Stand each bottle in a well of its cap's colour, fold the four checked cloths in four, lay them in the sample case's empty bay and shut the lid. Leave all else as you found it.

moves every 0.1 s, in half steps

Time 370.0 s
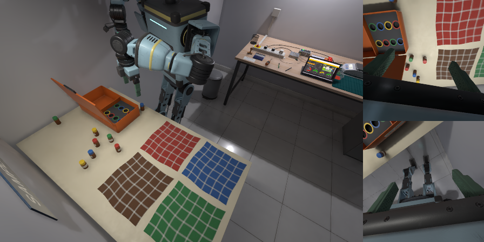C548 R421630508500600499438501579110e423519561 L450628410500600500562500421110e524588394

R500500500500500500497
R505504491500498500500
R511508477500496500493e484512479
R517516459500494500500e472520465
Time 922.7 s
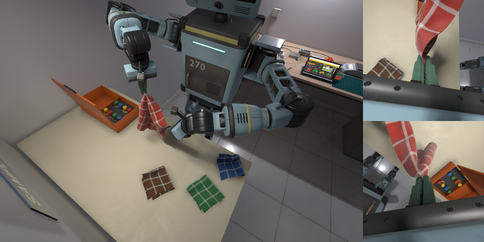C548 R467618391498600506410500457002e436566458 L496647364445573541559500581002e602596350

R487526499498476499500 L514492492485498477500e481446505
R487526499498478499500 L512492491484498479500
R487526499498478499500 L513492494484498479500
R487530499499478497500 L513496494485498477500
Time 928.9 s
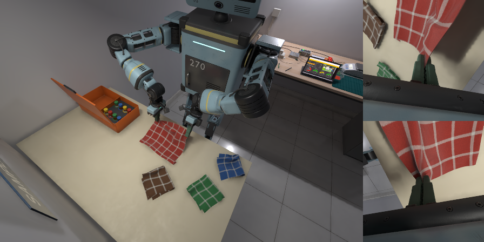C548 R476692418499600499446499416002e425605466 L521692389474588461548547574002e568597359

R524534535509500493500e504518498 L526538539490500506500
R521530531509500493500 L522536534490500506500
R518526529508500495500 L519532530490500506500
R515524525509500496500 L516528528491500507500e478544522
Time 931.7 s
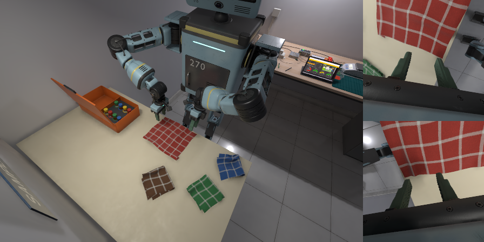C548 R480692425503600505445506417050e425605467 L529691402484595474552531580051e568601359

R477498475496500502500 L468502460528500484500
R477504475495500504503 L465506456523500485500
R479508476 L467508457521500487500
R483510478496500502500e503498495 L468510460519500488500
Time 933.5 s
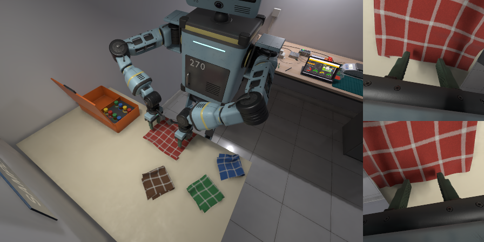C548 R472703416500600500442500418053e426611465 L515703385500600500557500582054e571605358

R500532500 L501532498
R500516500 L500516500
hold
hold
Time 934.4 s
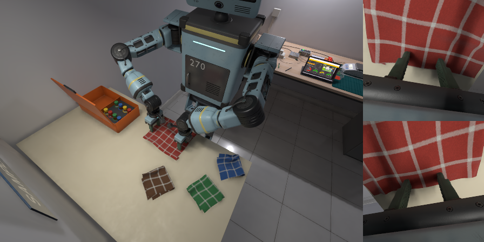C548 R471710416500600500442500419053e427614465 L515710385500600500558500581054e570609359

R502508501 L500508500
L500506500
L500508500
hold
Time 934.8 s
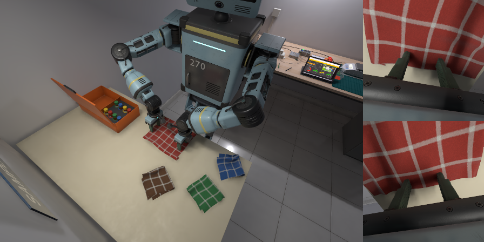C548 R472710416500600500441500419053e427614465 L515711385500600500558500581054e570609359

R500506500501500498494 L500506500502500501493
hold
R499504502502500501490
L501504498
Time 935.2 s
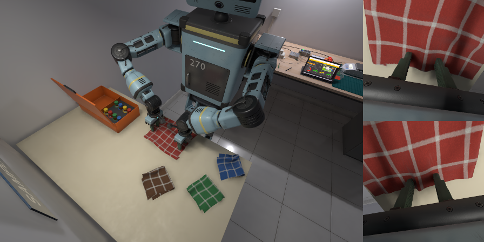C548 R472710416499600500441500419039e427615465 L515711385500600500559500581047e570609359

R501504503501500498510
hold
L503504499500500500503
hold
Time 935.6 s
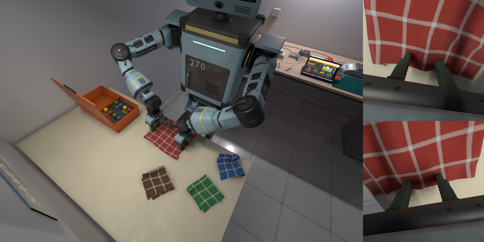C548 R472710416500600500441500419049e427615465 L515711385500600500559500581049e570609359

R498506499502500501493 L501506498500500500493
hold
R499506502
hold
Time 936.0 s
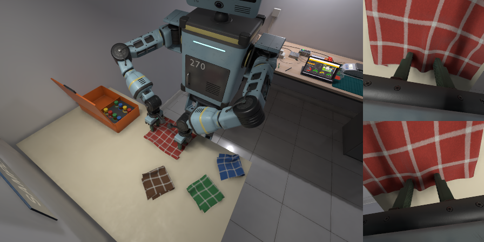C548 R472710416500600500441500419043e428615465 L515711385500600500559500581043e571609359

R501506503501500498496 L502506501500500500496
hold
R501506503500500500494 L500506500500500500495
hold
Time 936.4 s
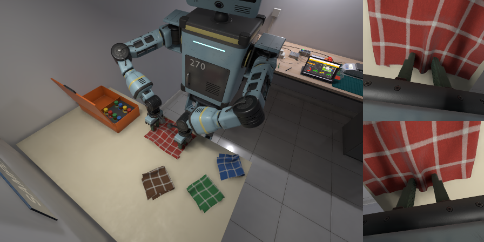C548 R472710416500600500441500419033e427615465 L515711385500600500559500581034e570609359

hold
hold
R499506502503500499496 L502506501500500500494
hold
L501504498
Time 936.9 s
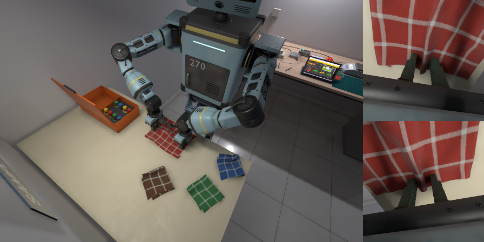C548 R472710416500600501441500419029e428615465 L515711385500600500559500581028e570609359

R499506502500500500500 L501506498
R499506502500500500495 L501506498500498500496
hold
R501506503501500498495 L502506501500500500495
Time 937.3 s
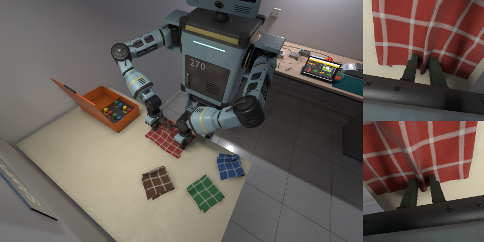C548 R472710416500600500442500419019e427615465 L515711385500600500558500581019e570609359

hold
R499508502502500501494 L502506501500500500494
hold
R501506503 L501506498
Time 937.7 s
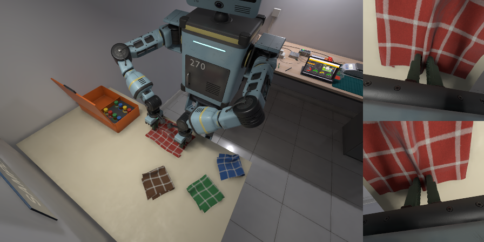C548 R472710416499600500441500419013e428615465 L515711385499600500559500581013e570609359

hold
R499506502501500498493 L501506498500500500493
R499506502501500498493 L501506498500500500493
R499506502500500500495
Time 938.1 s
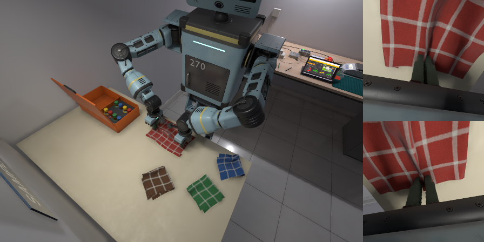C548 R472710416500600500442500419008e427615465 L515711385499600500559500581003e571609359

R499508502500500500495 L502506501500500500495
hold
R501506503
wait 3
R499506502
hold
hold
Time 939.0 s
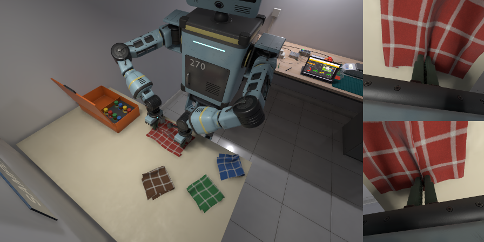C548 R472709416500600500442500419007e427614465 L515711385499600500559500581003e571609359

R500496500 L500498500
R500484500 L500486500501498498500
R501468498 L500472500
R502454497 L499460502
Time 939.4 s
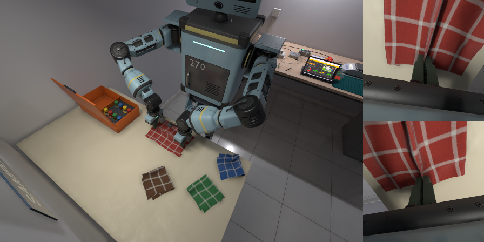C548 R472706416500600500442500419003e426613466 L515708385500600500558500581003e571608358

R503446499 L499456502
R502444501 L500456500499500497500
R500444500 L500456500
R500446500 L500454500
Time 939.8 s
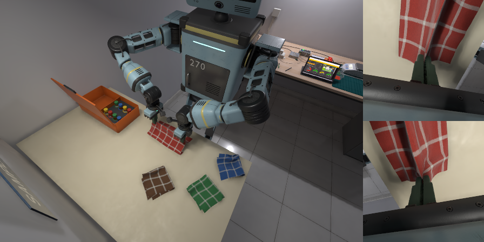C548 R472693416500600500442500419003e424606467 L515698385501600500558500581003e572601357

R500444500e492464505 L502454501
R499444497e495464504 L500454500
R497448489500496500500e497468501 L500454500
R492454479500494500500 L498454499
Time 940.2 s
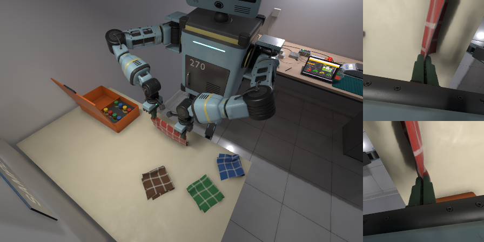C548 R472681415500600500443500418003e423598469 L515687385501600500558500581003e574594356

R488464470501492498500 L499458497501498498500
R483470458500492500500 L497458489500494500500e510470499
R480480451502490501500 L494462478500492500500e510472499
R480490447500490500500 L491468472500492500500
